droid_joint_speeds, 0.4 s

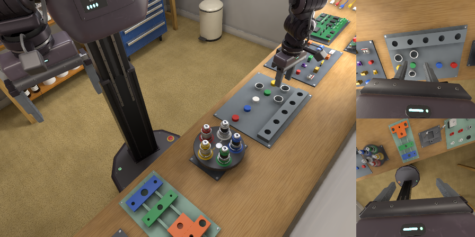R joints -29 136 50 123 -75 37 159, 393 -204 1258, 0 0 -100, 0 -100 0, 110. L joints 84 73 -107 91 -67 -2 109, 431 442 970, 0 0 -100, 3 -100 0, 44. Torso joints 884. Base. Camera 813 -184 1581, -58 29 -76, 55 83 -10

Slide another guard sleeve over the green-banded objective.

[0.02, 0.00, 0.01, -0.01, -0.02, 0.03, -0.01, 0.00, -0.12, -0.19, -0.31, -0.26, 0.42, 0.07, -0.04, 0.60, -0.010, 0.000, 0.000, 0.000]
